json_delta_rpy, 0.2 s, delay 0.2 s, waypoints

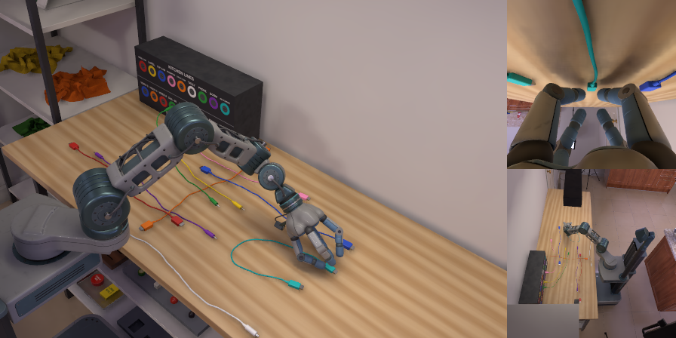R 527 -565 42, 1 -79 -62, 71 -43 55, 35, tips 0 -27 157, 27 0 158, 0 27 157, -27 0 157. Base. Camera -324 -940 1026, 63 48 -62, 64 -77 5

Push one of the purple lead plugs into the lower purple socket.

{"arm": {"position": {"x": -3.7, "y": 35.9, "z": 50.0}, "rotation": {"roll": 0.8, "pitch": -0.1, "yaw": 5.9}, "thumb": {"thumb_x": 0.0, "thumb_y": -0.4, "thumb_z": 0.0}, "index": {"index_x": 0.1, "index_y": 0.0, "index_z": 0.0}, "middle": {"middle_x": 0.0, "middle_y": -0.2, "middle_z": -0.3}, "ring": {"ring_x": -0.1, "ring_y": 0.0, "ring_z": 0.0}}, "base": {"forward": 0.2, "left": 0.0, "turn_left": 0.0}}
